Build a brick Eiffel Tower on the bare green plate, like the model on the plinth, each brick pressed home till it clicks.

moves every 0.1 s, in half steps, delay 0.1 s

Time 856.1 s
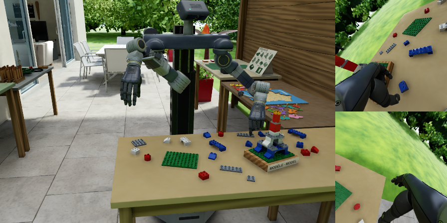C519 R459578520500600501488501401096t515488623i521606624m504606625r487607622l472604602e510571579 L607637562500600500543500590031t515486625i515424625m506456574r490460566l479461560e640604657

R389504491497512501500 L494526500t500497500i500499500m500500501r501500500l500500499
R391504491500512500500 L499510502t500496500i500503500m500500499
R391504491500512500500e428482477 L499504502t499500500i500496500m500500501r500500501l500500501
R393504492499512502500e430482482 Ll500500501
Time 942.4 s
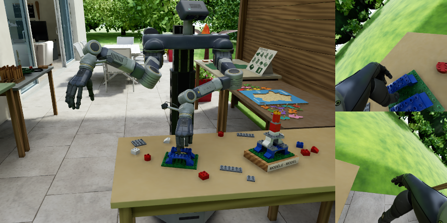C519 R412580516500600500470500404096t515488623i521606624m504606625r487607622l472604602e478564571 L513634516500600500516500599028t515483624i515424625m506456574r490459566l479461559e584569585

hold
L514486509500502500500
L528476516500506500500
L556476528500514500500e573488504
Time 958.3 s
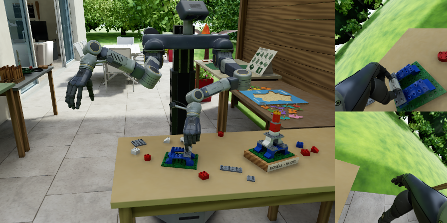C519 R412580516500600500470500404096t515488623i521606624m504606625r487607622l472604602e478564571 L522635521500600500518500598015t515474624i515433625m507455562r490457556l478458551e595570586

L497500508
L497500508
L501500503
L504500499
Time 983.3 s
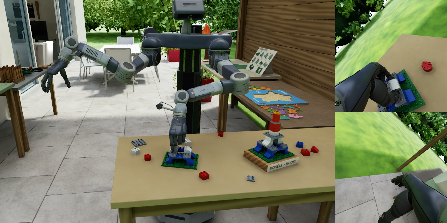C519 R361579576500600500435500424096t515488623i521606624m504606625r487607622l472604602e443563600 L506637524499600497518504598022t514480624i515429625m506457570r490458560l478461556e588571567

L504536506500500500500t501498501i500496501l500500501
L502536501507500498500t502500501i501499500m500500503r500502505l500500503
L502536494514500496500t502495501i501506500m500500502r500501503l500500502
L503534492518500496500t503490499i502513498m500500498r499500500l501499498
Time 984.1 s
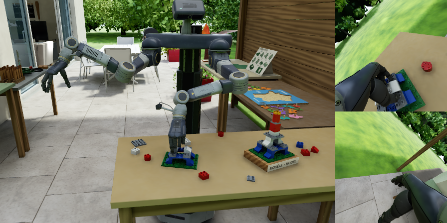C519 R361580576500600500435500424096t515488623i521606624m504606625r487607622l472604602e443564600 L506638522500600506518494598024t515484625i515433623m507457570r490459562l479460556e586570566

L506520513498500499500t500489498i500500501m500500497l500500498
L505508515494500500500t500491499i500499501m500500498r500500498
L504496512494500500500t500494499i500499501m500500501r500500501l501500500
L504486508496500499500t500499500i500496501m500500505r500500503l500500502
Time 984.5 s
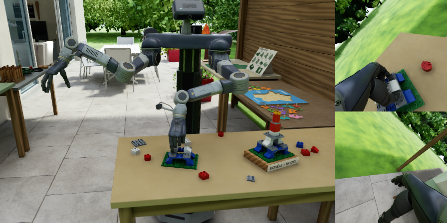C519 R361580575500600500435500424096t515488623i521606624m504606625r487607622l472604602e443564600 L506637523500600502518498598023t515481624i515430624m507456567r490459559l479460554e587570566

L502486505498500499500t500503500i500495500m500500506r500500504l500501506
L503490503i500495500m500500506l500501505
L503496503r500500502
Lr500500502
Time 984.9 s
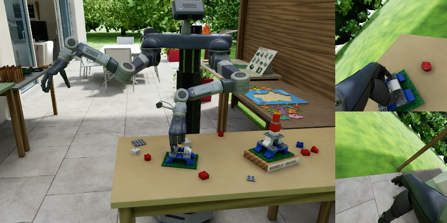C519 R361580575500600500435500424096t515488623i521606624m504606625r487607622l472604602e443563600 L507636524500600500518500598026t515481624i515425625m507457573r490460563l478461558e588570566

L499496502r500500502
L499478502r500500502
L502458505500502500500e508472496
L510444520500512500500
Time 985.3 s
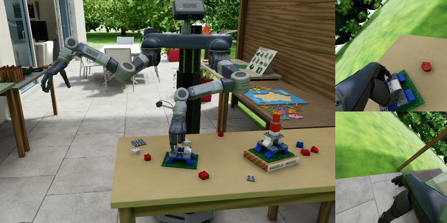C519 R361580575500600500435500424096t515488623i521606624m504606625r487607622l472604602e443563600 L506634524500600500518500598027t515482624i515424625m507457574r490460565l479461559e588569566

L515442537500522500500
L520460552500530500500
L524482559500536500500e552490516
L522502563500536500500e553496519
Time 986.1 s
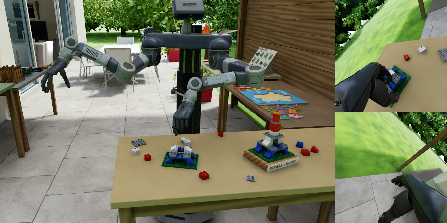C519 R361580575500600500435500424096t515488623i521606624m504606625r487607622l472604602e443563600 L515626546500600500560500580027t515482624i515424625m507457574r490460565l479461559e610563573

L522524563500536500500
L522522563500538500500
L523522561502538501500
L522524559502534501500e526486518
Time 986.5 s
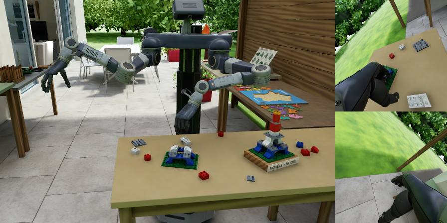C519 R361580575500600500435500424096t515488623i521606624m504606625r487607622l472604602e443563600 L519631560500600500580500560027t515482624i515424625m507457574r490460565l479461559e619562578

L518528551500530500500
L514530539500522500500
L508532526502514501500
L504522514500508500500
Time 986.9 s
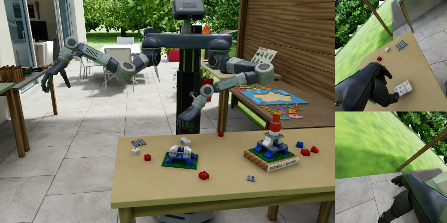C519 R361580575500600500435500424096t515488623i521606624m504606625r487607622l472604602e443563600 L523636569500600500590500544027t515482624i515424625m507457574r490460565l479461559e622562581

L502512505
L501504503500500500500
L502502501
hold
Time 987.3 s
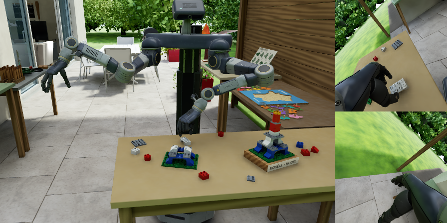C519 R361580575500600500435500424096t515488623i521606624m504606625r487607622l472604602e443563600 L523640570500600500591500541027t515482624i515424625m507457574r490460565l479461559e622564581

hold
hold
L500512500
L498524499
L499530502
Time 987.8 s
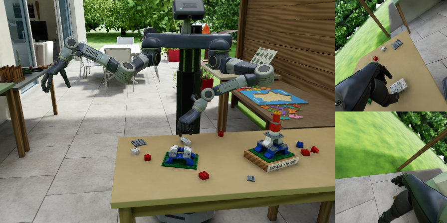C519 R361580575500600500435500424096t515488623i521606624m504606625r487607622l472604602e443563600 L523641570500600500591500541027t515482624i515424625m507457574r490460565l479461559e622564581

L501528503t500496500i500504500
L501522503t500489500i500511500
L499514502t500496500i500503500
L499508502i500501500
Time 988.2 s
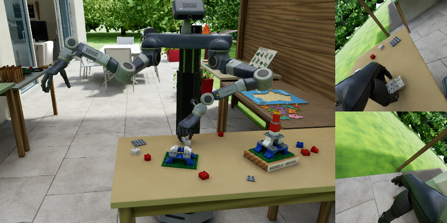C519 R361580575500600500435500424096t515488623i521606624m504606625r487607622l472604602e443563600 L523647570500600500591500541022t515479624i515428625m507457574r490460565l479461559e621570582

L502504501t500501500i500501500
Lt501494499i501508499m500500499
Lt501488498i501513498m500500497r500500497l501500497
Lt500501500i500499500m499500500r500500501l500500501
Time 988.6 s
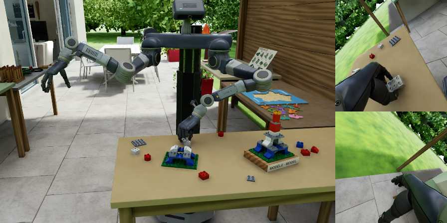C519 R361580575500600500435500424096t515488623i521606624m504606625r487607622l472604602e443563600 L523648570500600500591500541016t515476624i515432625m507457574r490460565l479461559e621571582

Lt500496499i500504499r499500500l500499500
Lt500491498i501509498m500500498r500500499l500499499
Lt501486497i502513497r500500497
L499496502r500500497l501500497
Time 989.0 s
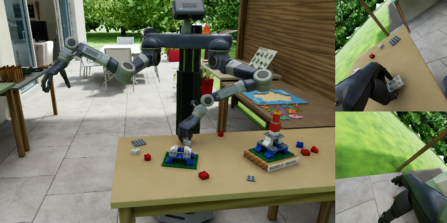C519 R361580575500600500435500424096t515488623i521606624m504606625r487607622l472604602e443563600 L523648570500600500591500541015t515475624i515433625m506457571r490460563l479460557e621571582

L499478502t501486497i501513496m500500497r500500497l501500498
L500456500500498500500i501513496m500500497r500500497l501500498
L498440487500490500500m500500497l500500498e498456489
L496436469500480500500i502513497m500500497r500500497l500500498
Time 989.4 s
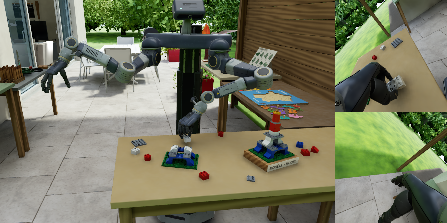C519 R361580575500600500435500424096t515488623i521606624m504606625r487607622l472604602e443563600 L523642569500600500591500542015t515475624i515433625m507456568r490460561l479460555e622567582

L491446452500472500500
L490462444500466500500m500500497r500499497l500499498
L490470439500462500500
L490472437500462500500e473502480
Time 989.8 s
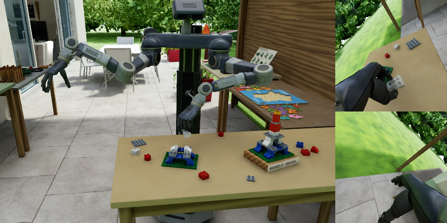C519 R361580575500600500435500424096t515488623i521606624m504606625r487607622l472604602e443563600 L521631558500600500579500561015t515474624i515433625m507456565r490459558l479460553e620563579

L492472438500462500500m500499498r499499499l500499499e472492477
L492472440498462499500
L490472439498462499500
L490474439500464500500r500498499l500500499
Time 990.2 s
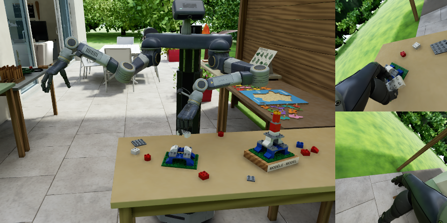C519 R361580575500600500435500424096t515488623i521606624m504606625r487607622l472604602e443564600 L519626544500600500558500581015t515474624i515433625m507456563r490458556l478458552e613563575

L492480440500464500500e459492477
L492488440498462499500
L491496442498464499500
L493504449498468499500
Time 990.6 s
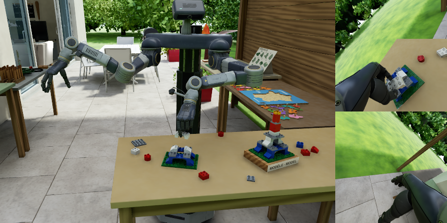C519 R361580575500600500435500424096t515488623i521606624m504606625r487607622l472604602e443563600 L516622531500600500533500594015t515474624i515433625m507455563r490457556l478458551e604562570

L494514462498476499500
L496520475499486502500
L500516489499494502500
L503510499
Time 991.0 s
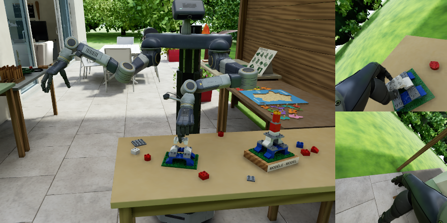C519 R361580575500600500435500424096t515488623i521606624m504606625r487607622l472604602e443563600 L515625523499600501518500598015t515474624i515433625m507455563r490457556l478458551e597565567

Le494496498
hold
L501500503
hold
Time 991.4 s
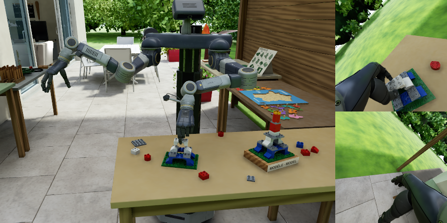C519 R361580575500600500435500424096t515488623i521606624m504606625r487607622l472604602e443563600 L515626523500600500518500598015t515474624i515433625m507455563r490457556l478458551e597565567

hold
hold
L502506501
L501514498500498500500
L501516498
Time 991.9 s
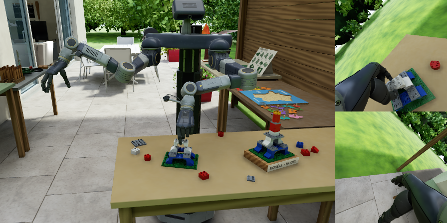C519 R361580575500600500435500424096t515488623i521606624m504606625r487607622l472604602e443563600 L515628522500600500517500598015t515474624i515433625m507455563r490457556l478458551e596566567

L501512503
L501506504
L499502504
hold
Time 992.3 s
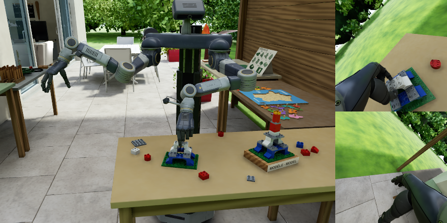C519 R361580575500600500435500424096t515488623i521606624m504606625r487607622l472604602e443563600 L515630523500600500517500599015t515474624i515433625m507455563r490457556l478458551e596567568

L501502503
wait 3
Lt501493499i501507499
L501498503t501500500i500501500
Lt500502500i500499500
L502496501t500503500i500498500
L501486503500502500500t500503500i500497500
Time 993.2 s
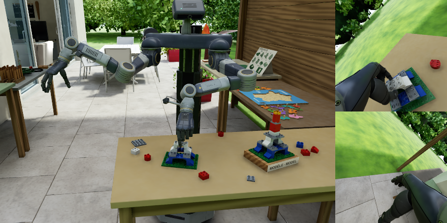C519 R361580575500600500435500424096t515488623i521606624m504606625r487607622l472604602e443563600 L515630523500600500517500599018t515476624i515431626m507455563r490457556l478458551e596567568

L499476502t500496500i500501500m500501512r500503510l501502509
L499474502t500488500i500501500
L501478503
L502488501498500499500t500495500i500502500
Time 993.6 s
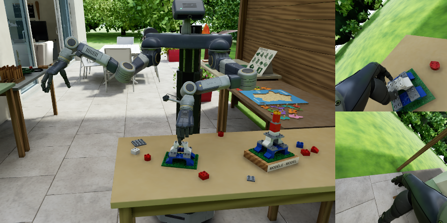C519 R361580575500600500435500424096t515488623i521606624m504606625r487607622l472604602e443563600 L514626523500600500518500598015t515473624i515431626m507457572r490460563l479461557e596565567

L502496501496500501500t502488496i503519495m500500499r500500499l500500499
L501502503493500502500t500499500i500504500m499500500r500500501l500501500e500498500
Lt500499501i500503501
Li499498502r500500501l500500501
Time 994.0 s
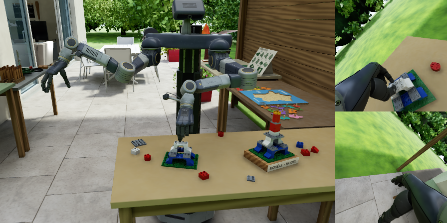C519 R361580575500600500435500424096t515488623i521606624m504606625r487607622l472604602e443563600 L514625523499600497518503598000t516462622i517442623m506457574r490460565l478461559e597564567

L501502503t500500501i500504501
Lt501491497i501511497m500500499r500500499l501500499
L502502501t503476490i504524490m501500497r500500497l501500497
L502502501t500501500i500499500m501500500r500500501l501500500
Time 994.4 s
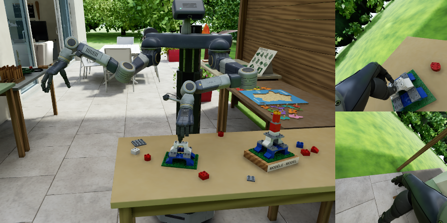C519 R361580575500600500435500424096t515488623i521606624m504606625r487607622l472604602e443563600 L514625523499600497518503598000t515460623i516446624m506457574r490460566l479461559e597564567

L501506503i499495502m500500501r500500501l500500501
L501510503
L501516503
L504524501t500504502i499497501
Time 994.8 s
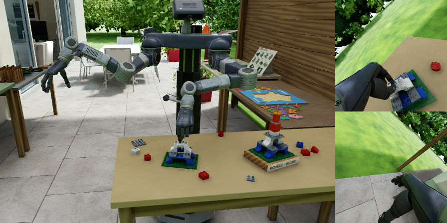C519 R361580576500600500435500424096t515488623i521606624m504606625r487607622l472604602e443563600 L514626523499600496518504598000t515460623i517445625m506457574r490460566l479461560e597566568

L504528501t500505502
L504532501t500506502
L504538501501500498500t500507502i499496501
Lt500508502
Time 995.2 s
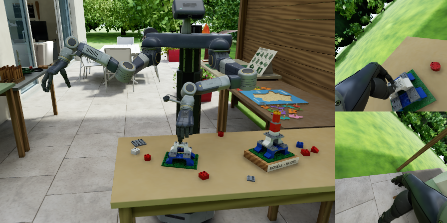C519 R361579576500600500435500424096t515488623i521606624m504606625r487607622l472604602e443563600 L514627523498600495518505598000t515460623i516444625m506457574r490460566l479461560e597566568

L504536501t500509503
L504526499i499496501
L504512501t501510503i499495501
L504500501505500498500t501511503i499497501e497490497
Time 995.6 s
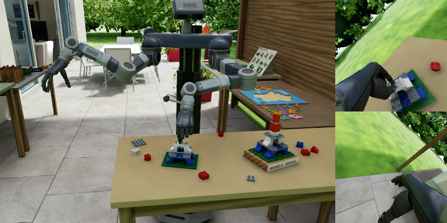C519 R361580576500600500435500424096t515488623i521606624m504606625r487607622l472604602e443564600 L514627523498600496518505598000t515460624i516442626m506457574r490460566l479461560e597566568

L503486503509500499500t501515502i500497499e493484495
L502478505t500524501i499490499e497484497
L502474505t500518499i500483500
Lt499509498i499485500
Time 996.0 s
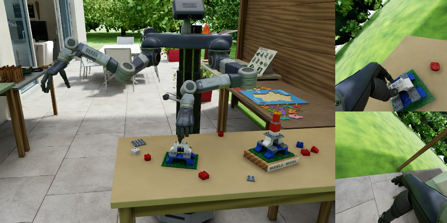C519 R361580575500600500435500424096t515488623i521606624m504606625r487607622l472604602e443563600 L514625522499600500518500598013t516475626i516438625m506456574r490460566l479461560e597564567

L502496501501500498500t500501499i500492500
hold
L500500500t500499500
hold
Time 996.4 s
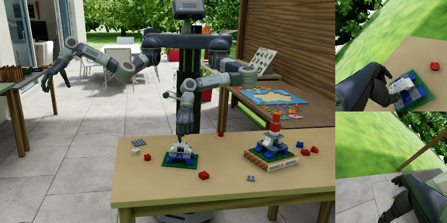C519 R361580575500600500435500424096t515488623i521606624m504606625r487607622l472604602e443563600 L514623523500600500518500598028t515483624i515424625m506457574r490460566l479461560e596563567

hold
hold
hold
L483494507499504502500
L463488515499508502500
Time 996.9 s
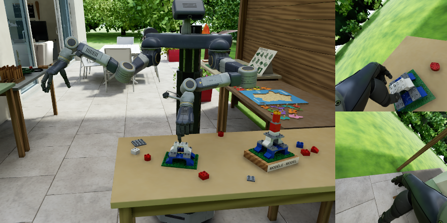C519 R361580575500600500435500424096t515488623i521606624m504606625r487607622l472604602e443563600 L513623523500600500519500598028t515483624i515424625m506457574r490460566l479461560e596563567

L441492522500514500500
L425502527500518500500e445498487
L415516531500520500500
L410524532498520499500
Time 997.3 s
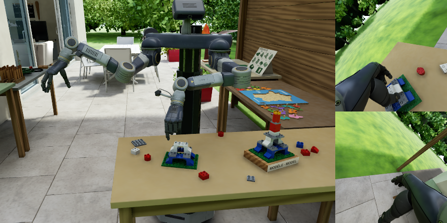C519 R361580575500600500435500424096t515488623i521606624m504606625r487607622l472604602e443563600 L500622527500600500530500596028t515483624i515424625m506457574r490460566l479461560e588563565

L407530535500522500500e423518496
L407528535500522500500e423514501
L408528533499522502500e424516505
L410528532499522502500e425518510
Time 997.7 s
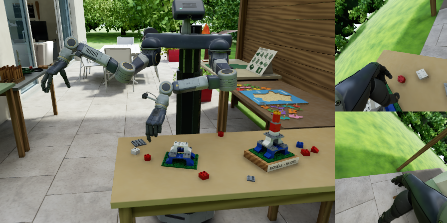C519 R361580575500600500435500424096t515488623i521606624m504606625r487607622l472604602e443563600 L479629535500600500545499589028t515483624i515424625m506457574r490460566l479461560e572566564

L417530530499520502500e430518513
L427530527499516502500e435518517
L451532519500510500500
L473530512500506500500
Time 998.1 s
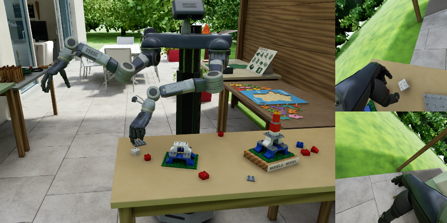C519 R360580575500600500435500424096t515488623i521606624m504606625r487607622l472604602e443563600 L461637541501600501557499582028t515483624i515424625m506457574r490460566l479461560e554570568

L490520505499504502500
L499510502
L504504501
hold
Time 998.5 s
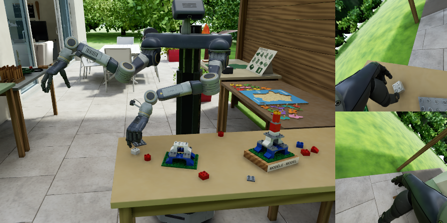C519 R361580575500600500435500424096t515488623i521606624m504606625r487607622l472604602e443563600 L459640542500600500558500581028t515483624i515424625m506457574r490460566l479461560e553572569

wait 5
L504498501
hold
hold
hold
L504512499
L504524499
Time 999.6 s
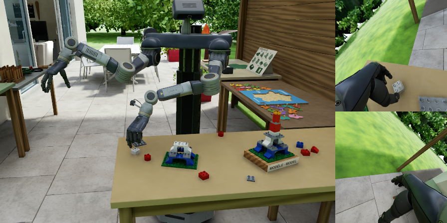C519 R361580575500600500435500424096t515488623i521606624m504606625r487607622l472604602e443563600 L459640542500600500558500581028t515483624i515424625m506457574r490460566l479461560e553573569

L504530501
L502528501t500496500i500504500
L502522501t500488500i500511500
L502514501t500495500i500504500
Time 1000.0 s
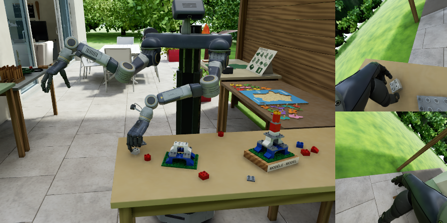C519 R361580575500600500435500424096t515488623i521606624m504606625r487607622l472604602e443563600 L460647541500600500559500581025t515481624i515426625m506457574r490460566l479461560e552576570

L504508501i500502500
Lt500500499i500502500
Lt500493499i500509499m500500499r500500499l500500499
Lt500488498i501514497m500500497r500500497l501500497
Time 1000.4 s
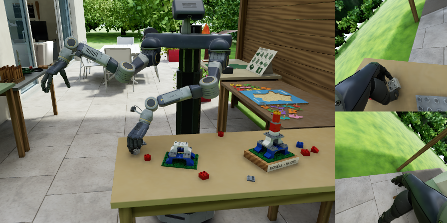C519 R361580575500600500435500424096t515488623i521606624m504606625r487607622l472604602e443563600 L460649541500600500558500581018t515476624i515431626m506457574r490460566l479461560e552577571

Lt500499500i500502499m500500501r500500501l501500500
Lt501495499i501506498m500499500r500500499l500499500
Lt501489497i502511497m500500497r500499498l500499498
Lt501486497i502514497m500500497r500500497
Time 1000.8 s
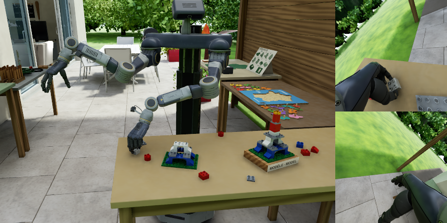C519 R361580575500600500435500424096t515488623i521606624m504606625r487607622l472604602e443563600 L460649541500600500558500581016t515476624i515433625m506456573r490460565l479461559e552577570

L502496501m500500497r500500497
L501480503m500500497r500500497l501499498e498484495
L502460505m500500497l500499498
L503448516500506500500t501486497m500500497r500500497l500500498
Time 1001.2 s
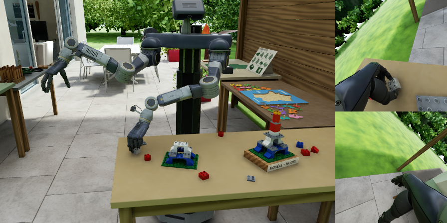C519 R361580575500600500435500424096t515488623i521606624m504606625r487607622l472604602e443563600 L460647541500600500559500581015t515475624i516434625m506456569r490460561l479460556e552575570

L504446531500514500500m500500497r500499497l500500498
L505464551500524500500
L505484565500532500500m500500497r500499498l500499498e522492493
L505498572500534500500e521496495
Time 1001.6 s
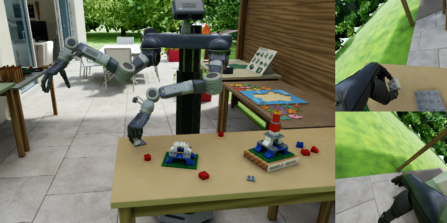C519 R361580575500600500435500424096t515488623i521606624m504606625r487607622l472604602e443563600 L460637550500600500569500573015t515475624i516433626m506456565r490459558l479459553e557571567

L505500570500534500500m500499498r499499498l500499498e514500496
L505504565500532500500e513504498
L505510559500528500500e511506500
L504520542502520501500
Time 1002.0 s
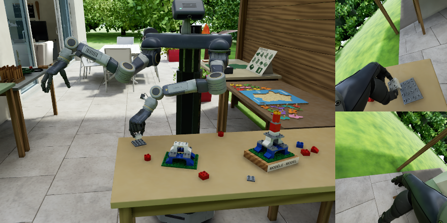C519 R361580575500600500435500424096t515488623i521606624m504606625r487607622l472604602e443563600 L461638564500600500585500553016t515475624i516433626m506455563r490458556l478458551e560571567

L503526522502512501500
L503520510
L503510503
L502504501
